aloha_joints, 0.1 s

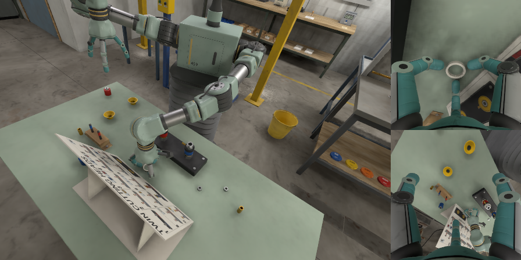R joints 122 69 -89 121 -119 142 91, 345 -351 310, 0 0 -100, 0 100 0, 142, tips 0 -82 147, 71 41 147, -71 41 147. L joints 85 -9 -110 45 -105 87 69, 581 -68 4, -1 0 -100, 76 65 -1, 48, tips 0 32 133, 28 -16 133, -28 -16 132. Torso joints 353. Base. Camera 955 161 685, -70 -11 -71, -29 95 13
[1.490, -0.154, -1.915, 0.790, -1.828, 1.516, 1.197, 0.34, 0.000, 0.032, 0.133, 0.028, -0.016, 0.133, -0.028, -0.016, 0.132, 2.128, 1.202, -1.555, 2.105, -2.080, 2.478, 1.589, 1.00, 0.000, -0.082, 0.147, 0.071, 0.041, 0.147, -0.071, 0.041, 0.147, 0.353, 0.000, 0.000, 0.000]

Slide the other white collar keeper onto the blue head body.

[1.477, -0.161, -1.918, 0.773, -1.830, 1.508, 1.191, 0.33, 0.000, 0.032, 0.133, 0.027, -0.016, 0.133, -0.028, -0.016, 0.132, 2.128, 1.202, -1.555, 2.105, -2.080, 2.478, 1.589, 1.00, 0.000, -0.082, 0.147, 0.071, 0.041, 0.147, -0.071, 0.041, 0.147, 0.353, 0.000, 0.000, 0.000]
